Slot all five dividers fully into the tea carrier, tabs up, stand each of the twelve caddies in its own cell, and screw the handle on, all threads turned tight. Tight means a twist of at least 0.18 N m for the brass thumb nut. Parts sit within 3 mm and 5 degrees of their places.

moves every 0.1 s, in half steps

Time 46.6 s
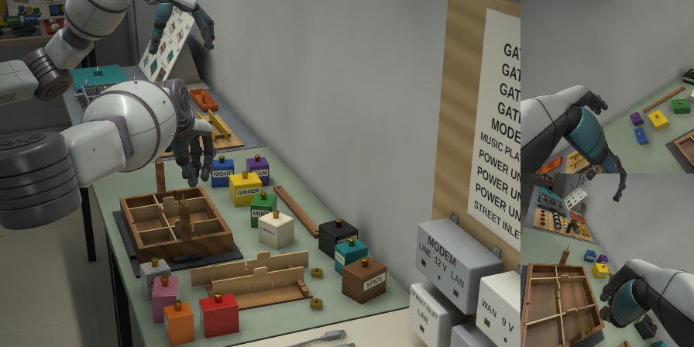C523 R460667634505600508548490587010t521543653i533573654m509573655e416607496 L444619731499600500405499468119t522514652i534371654m509370654e348645761

R534504477500566498500
R534508475498568498500e502480512
R534512475498570498500e509478524
R536514477498570498500
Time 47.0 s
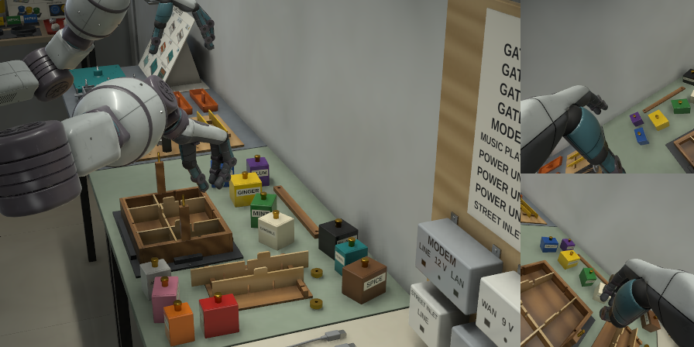C523 R467669629508600506581490558010t521543653i533573654m509573655e416603498 L444619731499600500405499468119t522514652i534371654m509370654e348645761

R536520477498570500500
R536524477498570500500e527490553
R536526475496570497500e528488557
R536524475496570497500e531492565
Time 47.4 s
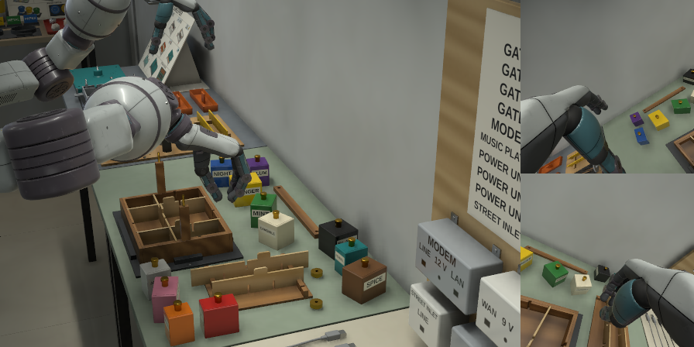C523 R474673623510600501599490509010t521543653i533573654m509573655e421602507 L444619731499600500405499468119t522514652i534371654m509370654e348645761

R534528475496570499500e532496571
R534532477496570499500e531500573
R536536477496570501500e531508573
R538534475496570501500e529512573
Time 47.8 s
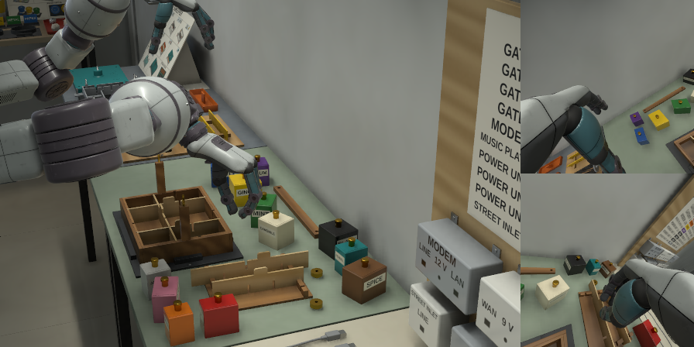C523 R483679617508600496587491452010t521543653i533573654m509573655e427602521 L444619731499600500405499468119t522514652i534371654m509370654e348645761

R536536475496570499500e528520571
R534540475496570499500e526530567
R534542477498568502500e524522572
R534542477498566502500e518508571
